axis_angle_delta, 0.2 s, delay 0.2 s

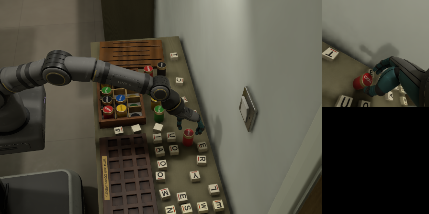R 683 -165 81, 0 0 -100, 93 -36 0, 46, tips 13 10 104, 18 69 106, 3 69 106. Base. Camera 409 -987 1139, 14 66 -74, 98 -17 3

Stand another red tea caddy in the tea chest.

position: 0.1 0.1 -0.8; rotation: 0.05 -0.79 0.61 0.6; gripper: 4.7; thumb: 0.0 0.0 0.0; index: 0.0 0.0 0.0; middle: 0.0 0.0 0.0
base: 0.0 0.0 0.0
